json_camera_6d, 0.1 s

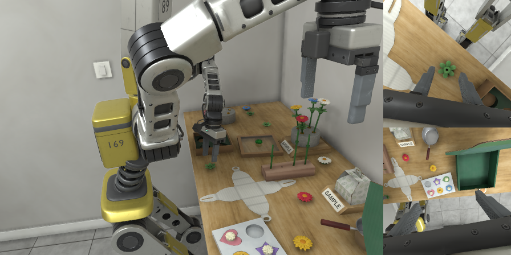R 224 -42 452, 9 90 43, 21 40 -89, 110. L 70 108 1066, -6 94 34, -52 -32 79, 49. Base. Camera 1418, -9 -90 -43
{"right": {"position": [0.224, -0.042, 0.452], "rotation": [0.973, -0.170, 0.157, 0.214, 0.403, -0.890], "gripper": 0.110}, "left": {"position": [0.070, 0.108, 1.066], "rotation": [-0.852, 0.131, -0.507, -0.520, -0.325, 0.790], "gripper": 0.049}, "base": [0.000, 0.000, 0.000]}

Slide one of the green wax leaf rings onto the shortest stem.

{"right": {"position": [0.224, -0.042, 0.452], "rotation": [0.973, -0.170, 0.157, 0.214, 0.403, -0.890], "gripper": 0.110}, "left": {"position": [0.070, 0.113, 1.068], "rotation": [-0.852, 0.131, -0.508, -0.521, -0.323, 0.790], "gripper": 0.049}, "base": [0.000, 0.000, 0.000]}
